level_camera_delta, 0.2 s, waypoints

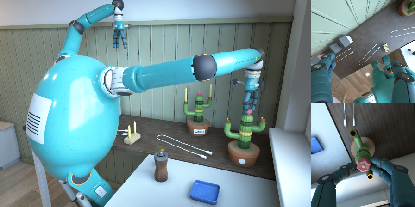R 410 320 931, 0 100 1, 63 -1 78, 40, tips 0 -29 145, 12 28 147, -12 28 147. L -221 63 1421, 0 100 0, 53 0 -85, 126, tips 0 75 145, 12 -74 147, -12 -74 147. Base. Camera 1319, 0 30 95, 100 1 0

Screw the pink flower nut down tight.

R501500499499446499501t500500500i500500500m500500500 L500500500
